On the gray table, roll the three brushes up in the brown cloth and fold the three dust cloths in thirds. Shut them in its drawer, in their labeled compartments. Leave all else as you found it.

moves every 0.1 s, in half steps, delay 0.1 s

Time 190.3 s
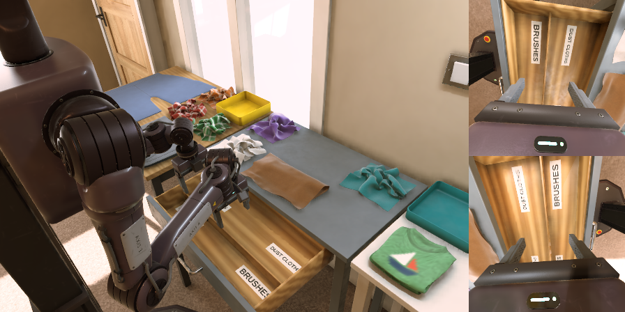C537 R485688426505600504420507440090e440643346 L456687464505600504579493560090e369642434

R557498544499500502500 L569498528
R557498544499500502500 L569500528499500502500
R557498544499500502500 L570500527499500502500
R557498544 L570498527499500502500
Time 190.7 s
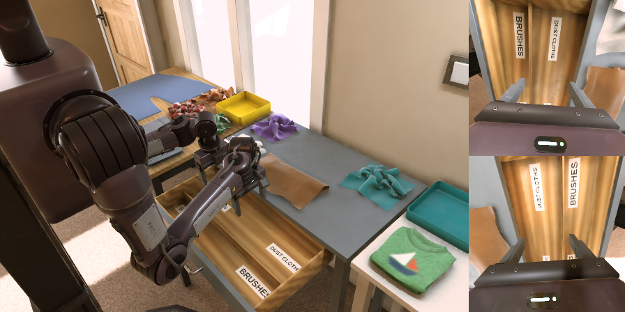C537 R498688436503600503420504440090e449642359 L472687471503600502580496560090e386642440

R559496545499500502500 L569498528499500502500
R557496544 L569500528499500502500
R558498542499500502500 L569500528
R558498542499500502500 L569498528499500502500
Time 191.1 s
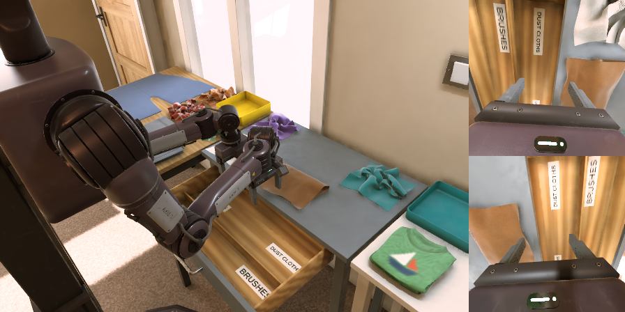C537 R512688446501600501420502439090e460637372 L488688477501600501580498560090e402637447

R557496544499500502500 L569498525
R544496534 L554498522499500502500
R521496516 L525498510
hold
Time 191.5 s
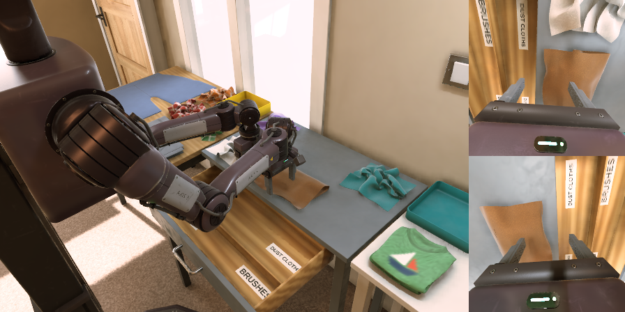C537 R522688454500600500420500439090e469631380 L500688482499600500580501560090e414630452

R495496496
L496496499
hold
hold
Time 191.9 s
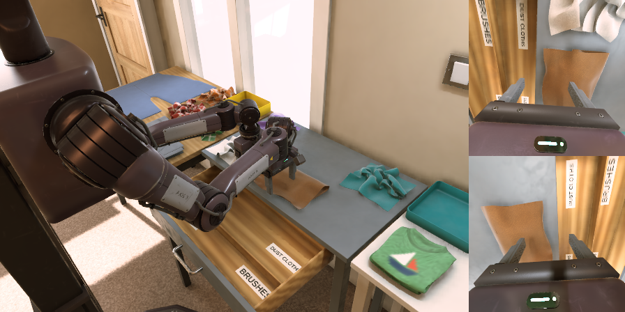C537 R521688453500600501420501439090e469631379 L499688482500600500580500560090e414631452

R500502500 L500500503
R500500500 L500500503
hold
hold
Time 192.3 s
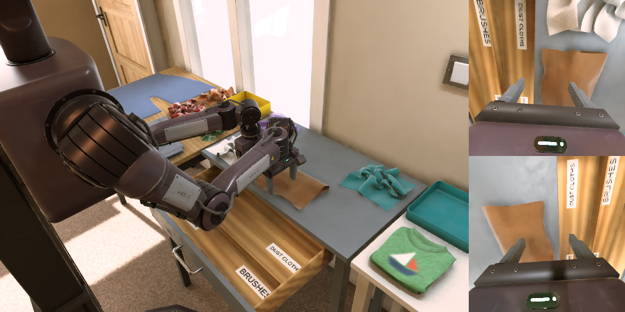C537 R522688454500600501420501439090e469631380 L500688482500600500580500560090e414630453

hold
B502500500
B508500500
B518500500
B528500499
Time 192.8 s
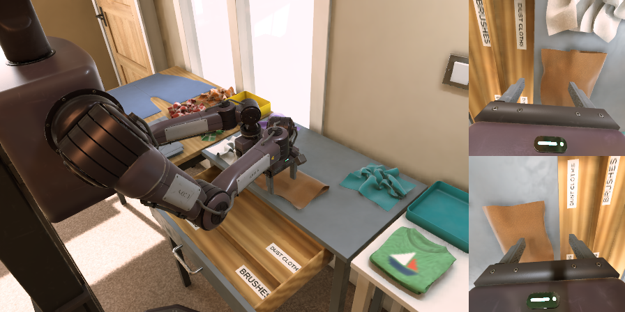C537 R523688455501600501420501439090e472631382 L501688483500600500580500560090e418630455

B536500499
B539500499
B538500499
B534500499
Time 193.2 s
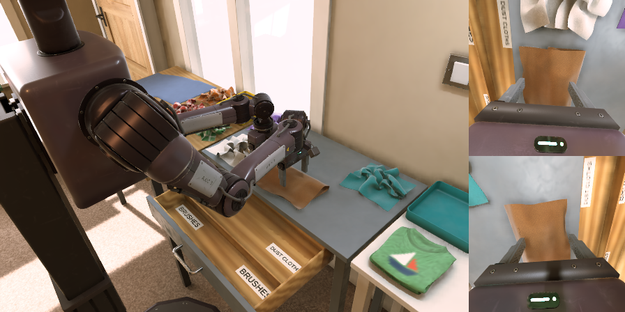C537 R537689465500600500420500440090e486631392 L515689494499600500580500560090e431630465

B526500499
B516500500
B506501500
hold
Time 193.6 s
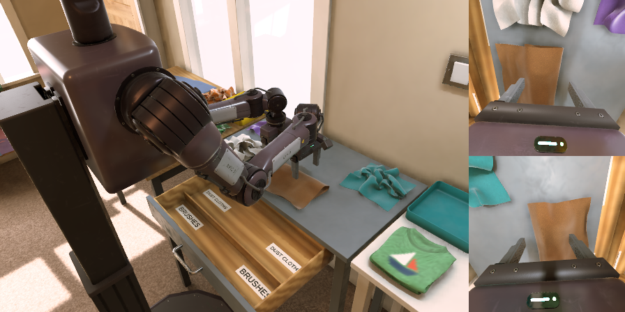C537 R544688470500600500420500440090e491631396 L523688499499600500580500560090e436631469

L494496498
hold
hold
R502502501
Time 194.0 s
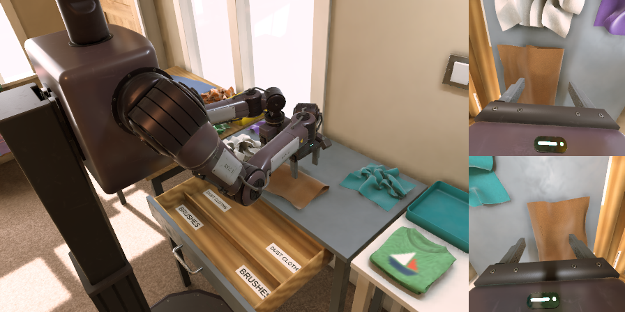C537 R543688470501600501420501440090e491631396 L522688499500600500580500560090e436630470

hold
hold
hold
hold
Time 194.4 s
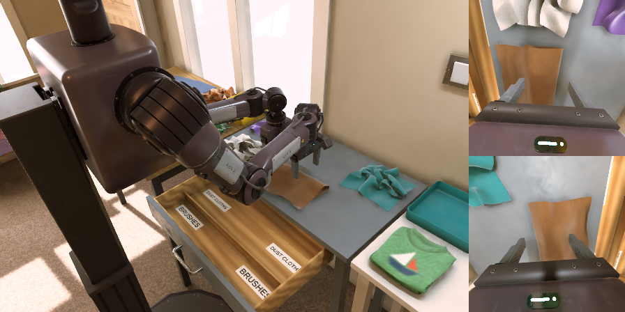C537 R544688470500600501420501440090e491631396 L522688499500600500580500560090e436630470

R498500499500500500495 L498500499500500500495
R499504502 L498504499
R499506502 L498506499
R497508500500500500505 L496508499
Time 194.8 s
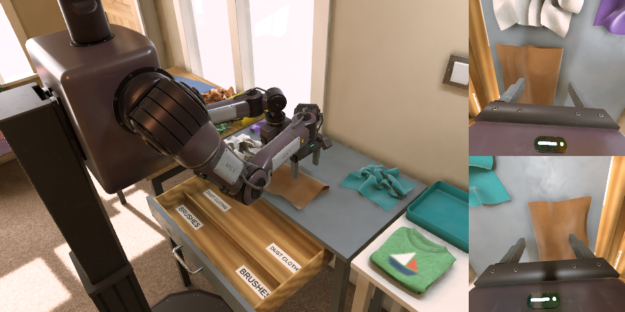C537 R544689471500600500420501440090e492631397 L522689499500600500580500560085e437630470

R497508500 L496508499
R497508500 L497510498
R496508502 L498510499
R496510502 L498508499
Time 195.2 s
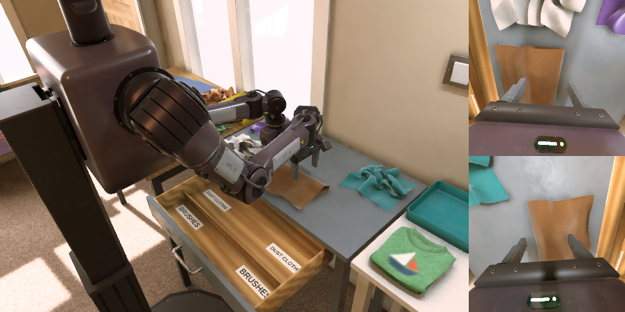C537 R543691471500600500420500440085e492631397 L522691499499600500580500560085e436630470

R499510502 L497508498
R497508500 L497510498
R496508502 L496510499
R496510502 L496508499
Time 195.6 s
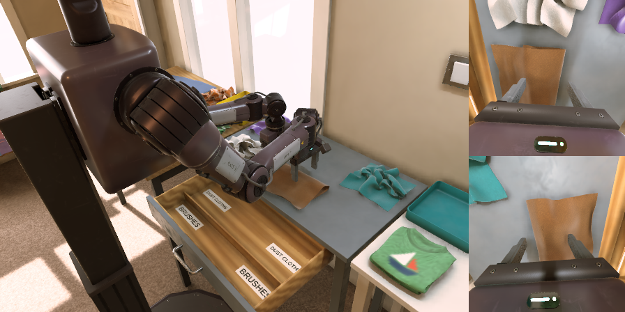C537 R543693472500600500420501440085e493630397 L522694499499600500580500560085e436630470

R497510500 L497508498
R497508500 L497510498
R498508499 L498508499
R498510499 L498508499
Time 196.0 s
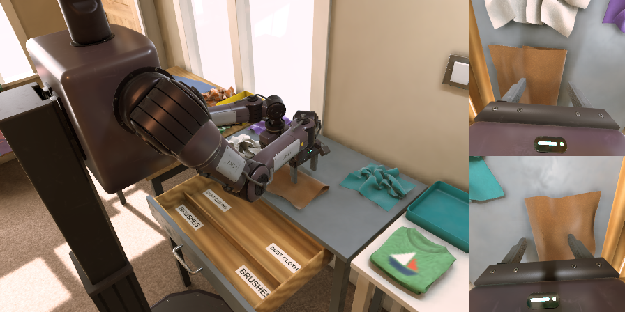C537 R543696472500600500420500440085e493630397 L521696499499600500580500560085e436630471

R498510499 L498510499
R498508499 L498510499
R498508499 L498508499
R498508499 L498510499
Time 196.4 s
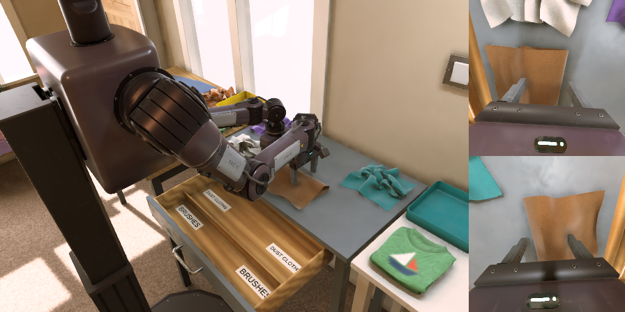C537 R543698472500600500420500440085e494630398 L522698499499600500580500560085e436630471

R498510499 L497510498
R497510498 L497508498
R497510498 L497510498
R497510498 L498510499
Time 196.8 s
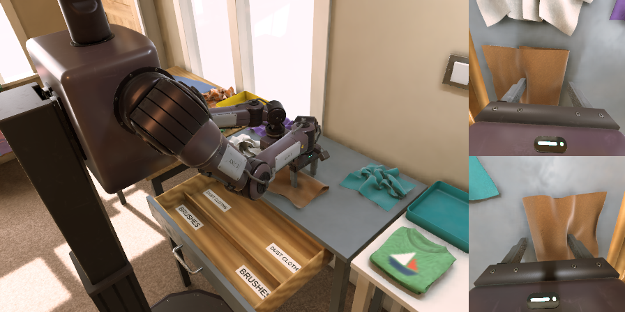C537 R543701472500600500420500440085e494629398 L522701499499600500580500560085e437630471

R498506499 L497506500
hold
L498500499
hold
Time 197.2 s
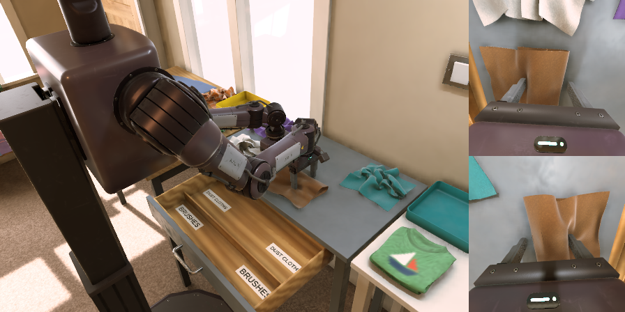C537 R543702472500600500420500440085e495629398 L522702499499600500580500560085e437630472

hold
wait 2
R497498498 L495496496
R495498496
hold
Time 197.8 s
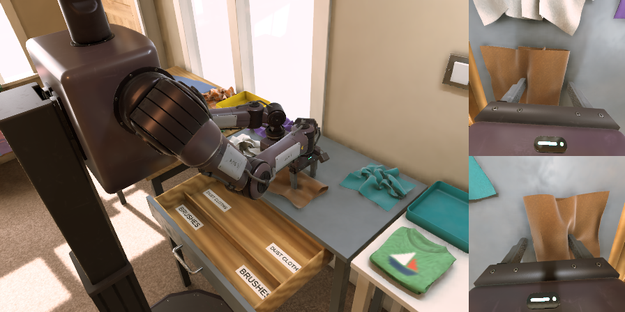C537 R543702472500600500420500440085e494629398 L521702498500600500580500560085e437630471

hold
hold
hold
R500500497 L497500498
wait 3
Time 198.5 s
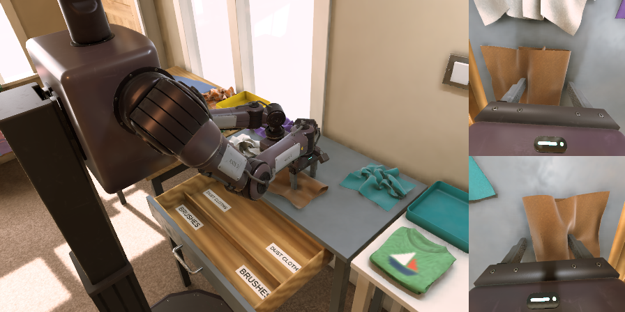C537 R543702472500600500420500440085e494629398 L521703498500600500580500560085e437630471

R498500499500500500497 L498498499498500499497
hold
hold
R498498499500500500508 L498498499501500498508
hold
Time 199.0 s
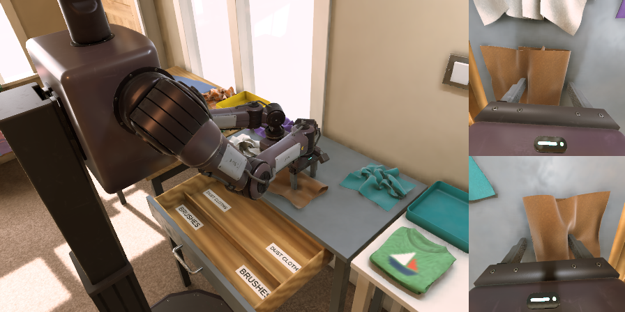C537 R543703472500600500420500440084e494629398 L521703498500600499580500560085e437630471

R498498499500500500497 L497498500500500500497
hold
hold
L497498498500500500508
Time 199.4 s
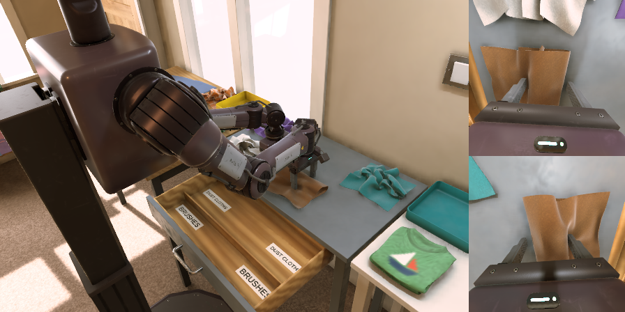C537 R543703472500600500420500440079e495629398 L521702499500600500580500560083e436630471

R497498498500500500497
hold
R498498499501500498497
hold
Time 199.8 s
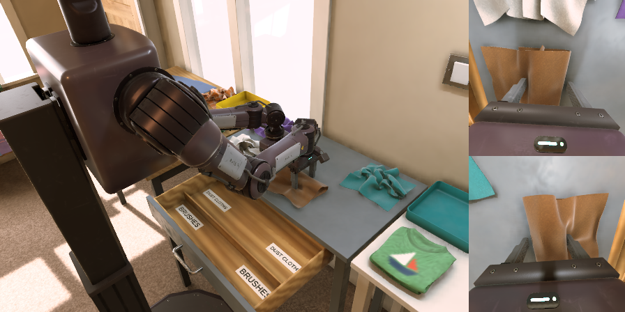C537 R543703472500600500420500440076e494629398 L521702498500600500580500560083e436630471

R500498497500500500497
L498498499500500500497
R498498499500500500497 L498500499500500500496
L498498499500500500508
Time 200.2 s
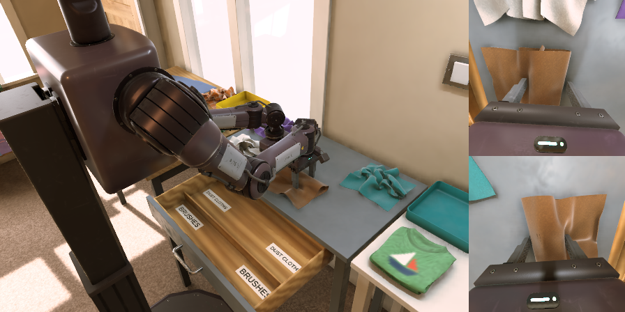C537 R543703472500600500420500440067e494629398 L521703498500600500580500560081e436630471

R498498499500500500497 L498498499
L498498499500500500497
R498498499501500498497
hold
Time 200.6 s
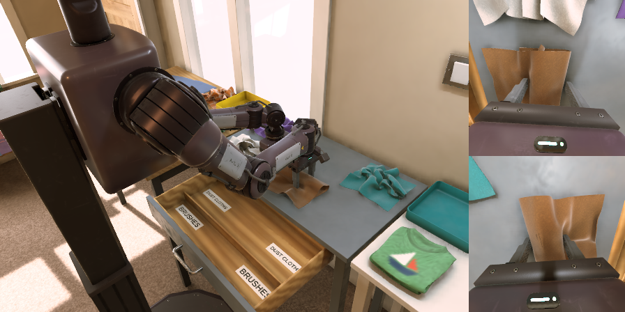C537 R543703472500600500420500440061e494629398 L521703498500600499580500560079e437630471

R497498498500500500497
hold
R498498499500500500497 L498498499501500498497
hold
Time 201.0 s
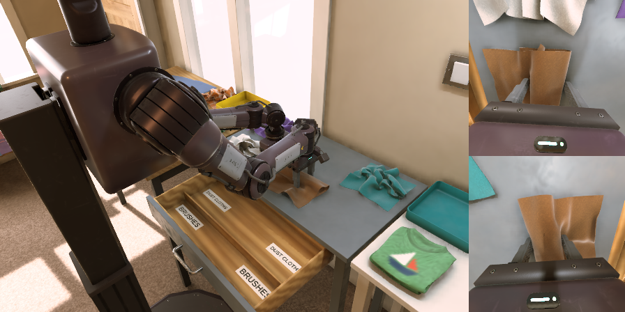C537 R543703472500600500420500440058e494629398 L521703498500600499580500560074e437630471

R498498499500500500497 L497498500500500500497
hold
L497498498500500500497
hold
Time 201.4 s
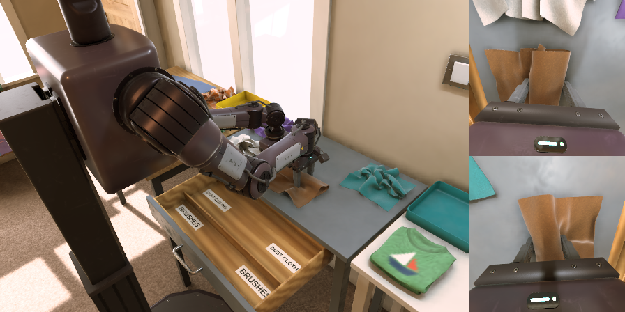C537 R543703472500600500420500440054e495629398 L521702499500600500580500560066e436630471

L497500498500500500497
hold
L498498499500500500497
hold
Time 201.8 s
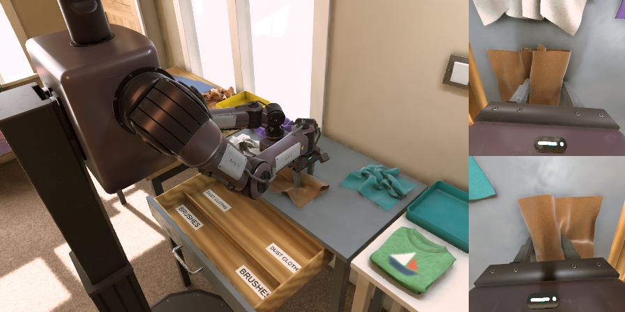C537 R543702472500600500420500440054e494629398 L521703498500600500580500560063e436630471

hold
hold
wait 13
R498498499500500500508 L497500498500498500508
hold
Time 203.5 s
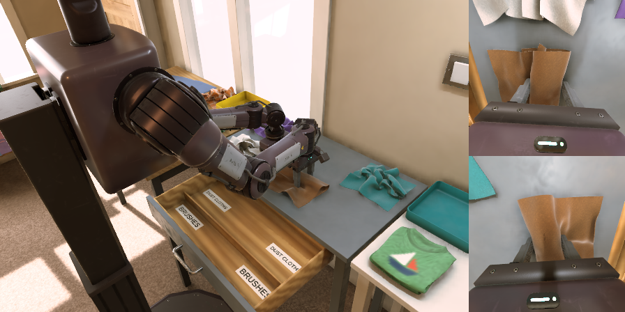C537 R543703472500600500420500439054e495629398 L521702498500600500580500560062e436630471

hold
hold
hold
R497498498
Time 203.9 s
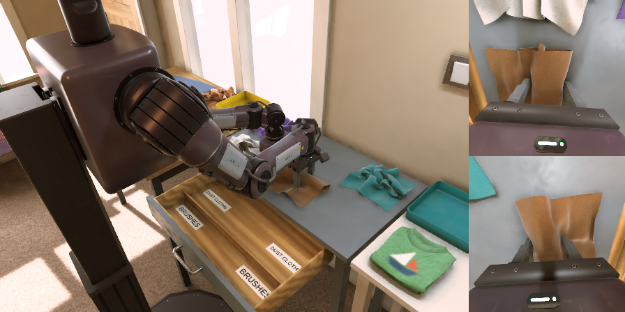C537 R543703472500600500420500439062e495629398 L521703498500600500580500561070e436630471

hold
hold
hold
R498476499 L498474499
R500452497 L497450500
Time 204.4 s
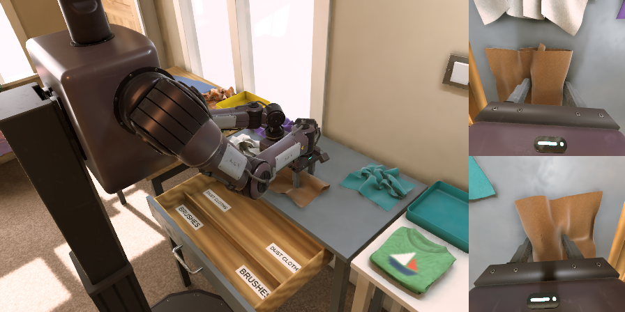C537 R543702472500600500420500439062e495629398 L521702498500600500580500561070e436630471

R497442498 L498440499
R492448494 L494446495
R477466475 L471466483
R455488453 L446488469
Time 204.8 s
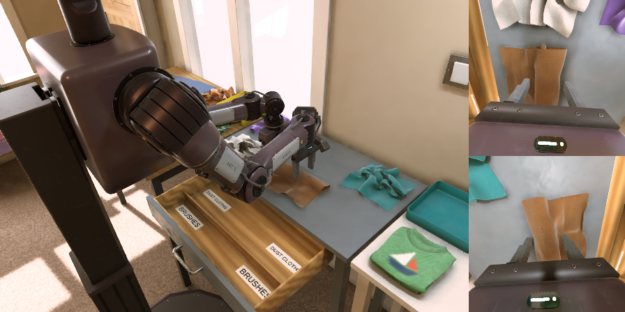C537 R541690470500600500420500439062e490632396 L519690497501600500580500561070e433633468

R444496442 L435496460
R442496441 L433496459502502501500
R447498442 L434498462
R447500444500500500500 L435500463
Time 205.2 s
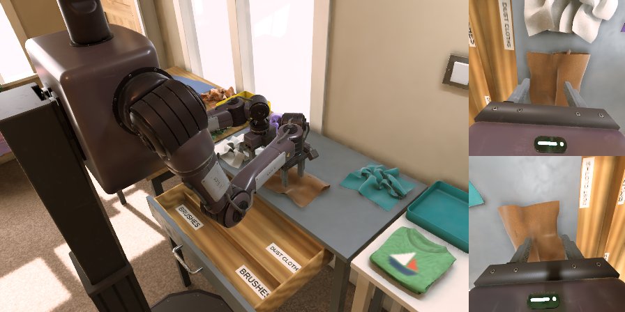C537 R529690457500600500420500439062e477639384 L505689489500600501580499560070e419640460

R447500444 L436498461
R447498444 L436498461
R445498443 L435498460
R447498444 L436498461
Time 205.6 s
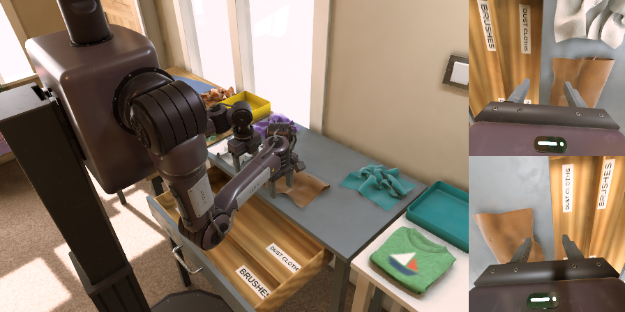C537 R519689447500600501420501440062e468642376 L493689481500600501580499560070e409642455

R450506454 L445506463
R455514463 L454514468
R459518468 L459516468
R462516471 L462516471
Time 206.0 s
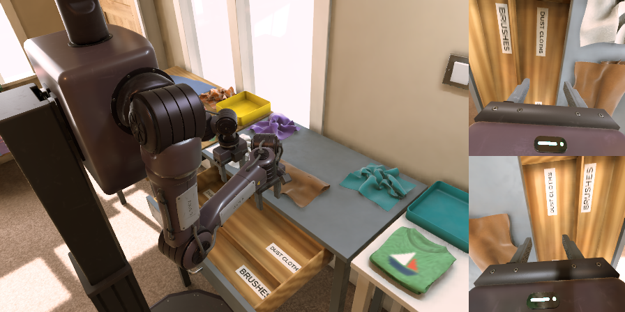C537 R507692437500600500420501439062e458642362 L480691473500600501580500560070e393642450

R475508481 L475510481
hold
hold
hold
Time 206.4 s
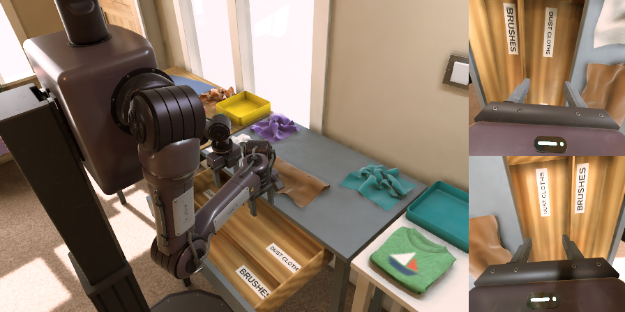C537 R504693434500600500420500439062e457642359 L477693470500600500580500560070e390642450

hold
B501500500
B507500500
B518500500
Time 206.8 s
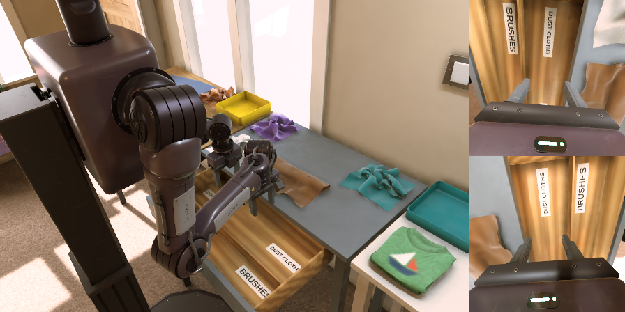C537 R505693435500600500420501439062e458642360 L477693471500600501580500560070e391642450

B531500500
B540500500
R506504505 L506502505 B545500500
B546499500
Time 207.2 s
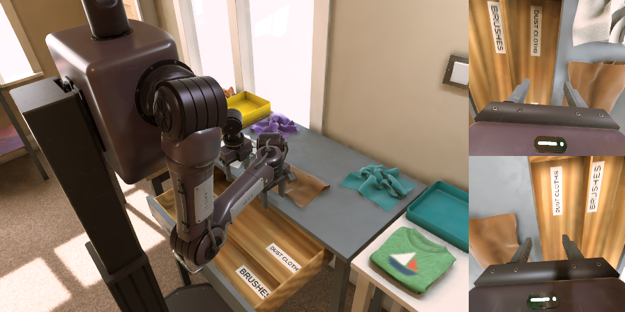C537 R516693443500600500420500440062e466642367 L488693479500600500580500560070e400642457

B542499500
B532500500
B520500500
B508500500
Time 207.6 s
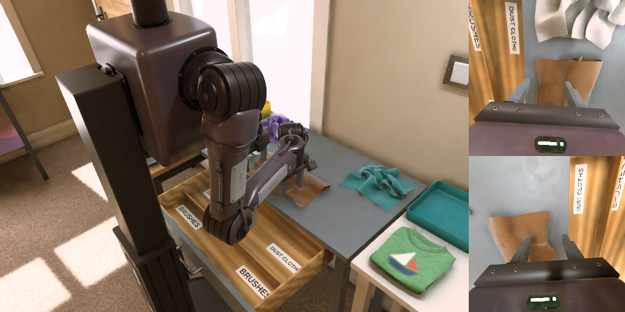C537 R530693453500600500420500440062e481642377 L503693490500600500580500560070e414642467

hold
hold
hold
hold
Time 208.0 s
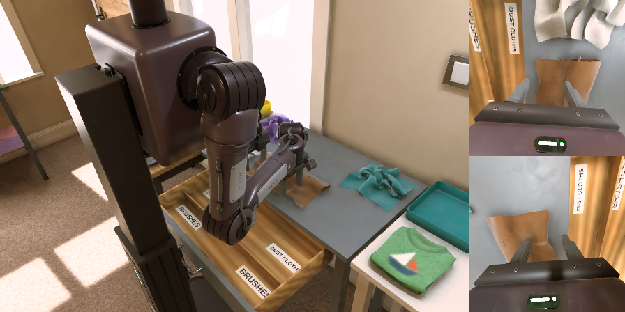C537 R529693453500600500420501439062e482642378 L502692489500600501580500560070e415642469

hold
hold
hold
hold
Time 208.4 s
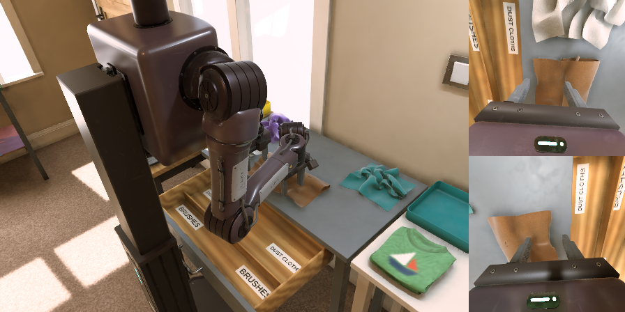C537 R530693454500600500420500440062e482642378 L503693490500600500580500560070e416642469

hold
R503508500500500500497 L495508496500500500497
R504514501500500500496 L492516494500500500496
R506516499500500500508 L490520493500500500508
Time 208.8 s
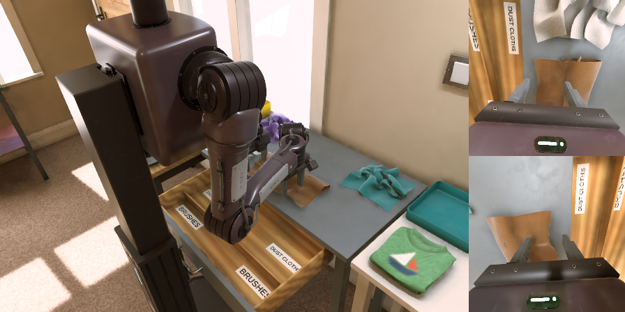C537 R530695454500600500420500439058e483642378 L502695489500600500580500560066e414642469

R504516498500500500497 L490518493500500500497
R504518498 L489518492
R504516501 L490518493
R503516500 L494518495
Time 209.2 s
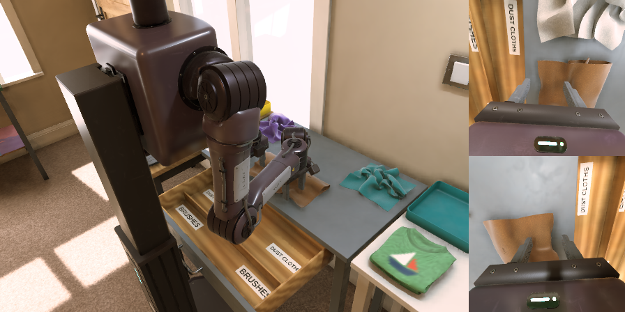C537 R531698454500600500420500439060e485642378 L500698488500600500580500560063e413642470

R500516500 L497516498498498499497
R498516499500500500497 L498516499
R498514499 L498516499500500500497
R498508499501500498497
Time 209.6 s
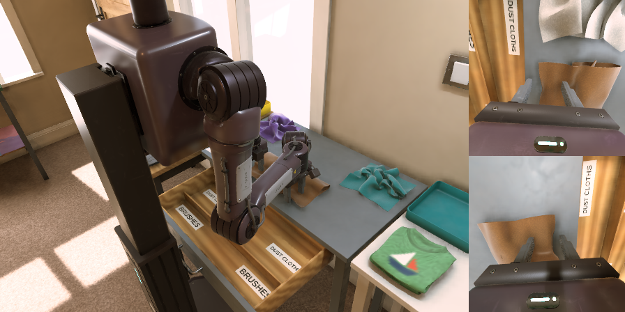C537 R532702454500600500420500439052e486642378 L500702487500600500580500561057e412642470

L498500499500500500497
R498500499500500500497 L498498499
L498500499500500500497
R498498499500500500497
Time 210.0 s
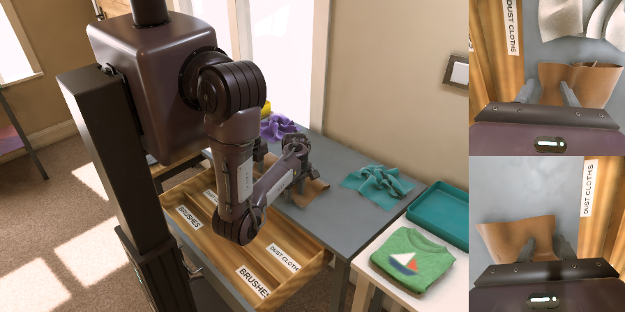C537 R532703454500600500420500440046e487642377 L500703488500600500580500560051e412642471

L498498499501500498497
R498500499500500500497 L498498499
L498500499500500500497
R498500499500500500497 L500502500
